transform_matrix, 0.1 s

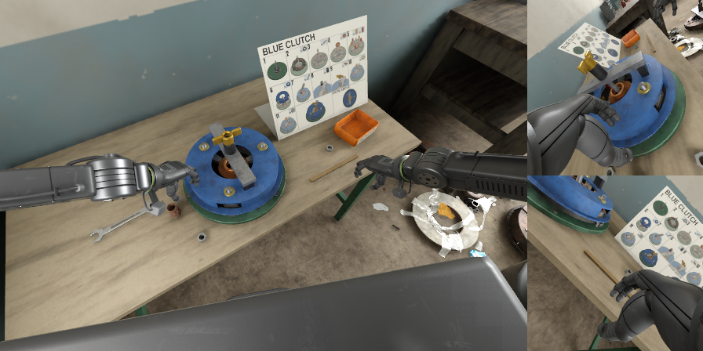R 413 -368 871, 0 0 -100, 90 43 0, 42, tips 13 12 105, 20 67 106, 5 67 105, -8 34 55, -18 33 50. L 423 139 945, -1 0 -100, -76 65 0, 43, tips 12 -11 105, 20 -67 106, 5 -67 106, -8 -34 55, -18 -32 50. Base. Camera 121 -12 1457, 52 -8 -85, -16 -99 0
right matrix: -0.434 0.901 -0.001 0.413 0.901 0.434 0.002 -0.368 0.003 0.000 -1.000 0.871; gripper: 0.042; thumb: 0.013 0.012 0.105; index: 0.020 0.067 0.106; middle: 0.005 0.067 0.105; ring: -0.008 0.034 0.055; little: -0.018 0.033 0.050
left matrix: -0.652 -0.758 -0.007 0.423 -0.758 0.652 -0.004 0.139 0.008 0.003 -1.000 0.945; gripper: 0.043; thumb: 0.012 -0.011 0.105; index: 0.020 -0.067 0.106; middle: 0.005 -0.067 0.106; ring: -0.008 -0.034 0.055; little: -0.018 -0.032 0.050
base: 0.000 0.000 0.000

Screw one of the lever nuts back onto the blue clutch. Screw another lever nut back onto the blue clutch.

right matrix: -0.434 0.901 -0.001 0.413 0.901 0.434 0.002 -0.367 0.003 0.000 -1.000 0.872; gripper: 0.043; index: 0.020 0.068 0.106; ring: -0.009 0.034 0.055; little: -0.018 0.032 0.050
left matrix: -0.652 -0.758 -0.007 0.423 -0.758 0.652 -0.005 0.141 0.008 0.002 -1.000 0.944; middle: 0.006 -0.067 0.106
base: 0.000 -0.007 0.018
